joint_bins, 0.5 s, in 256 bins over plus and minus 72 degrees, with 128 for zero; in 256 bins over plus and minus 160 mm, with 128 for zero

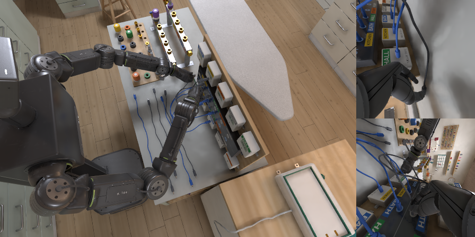R joints 50 9 -51 82 39 -50 -56, 639 66 212, 74 0 -67, -1 100 0, 0, tips 12 33 105, 14 47 106, 5 38 53, -8 36 47, -19 35 43. L joints 43 39 -62 58 74 -11 -75, 674 309 29, 66 34 -67, -46 89 0, 12, tips 13 -22 104, 13 -56 105, 5 -37 62, -9 -34 55, -18 -33 50. Torso joints 845. Base. Camera 381 -347 1046, 13 38 -92, 95 -31 0

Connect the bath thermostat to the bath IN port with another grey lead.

128 128 128 128 128 128 128 0 128 128 128 128 128 128 128 128 128 128 128 128 128 128 128 126 114 149 105 158 118 77 39 128 128 128 128 128 128 128 128 128 128 128 128 128 128 128 128 128 128 128
